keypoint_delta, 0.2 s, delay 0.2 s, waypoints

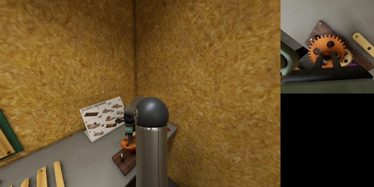R -72 536 510, -1 99 -13, 1 13 99, 27. Base. Camera 671, 0 34 94, 100 0 0

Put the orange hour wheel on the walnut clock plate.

R513512505502504527502496473 B500501500
